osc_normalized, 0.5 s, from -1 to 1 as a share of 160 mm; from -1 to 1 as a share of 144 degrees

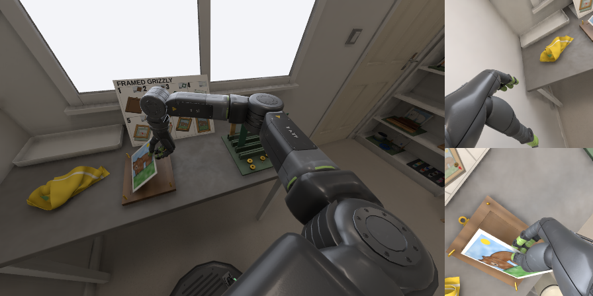R 557 -78 110, 18 68 -71, -18 -68 -71, 0, tips 15 41 124, 24 52 125, 5 54 125, -10 43 56, -22 42 51. L 298 408 348, 0 0 -100, -100 0 0, 96, tips 15 12 123, 21 -106 124, 4 -106 125, -13 -107 122, -28 -104 102. Base. Head -36 41. Camera 110 -48 539, 55 -45 -71, -59 -81 6

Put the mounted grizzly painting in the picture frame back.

[0.012, 0.018, -0.126, 0.013, 0.011, -0.003, 1.00, 0.000, 0.000, 0.000, 0.000, 0.000, 0.000, 0.000, 0.000, 0.000, 0.000, 0.000, 0.000, 0.000, 0.000, 0.000, 0.000, 0.000, 0.000, 0.000, 0.000, 0.000, -1.00, 0.000, 0.000, 0.000, 0.000, 0.000, 0.000, 0.000, 0.000, 0.000, 0.000, 0.000, 0.000, 0.000, 0.000, 0.000, 0.000, 0.000, 0.000, 0.000, 0.000]
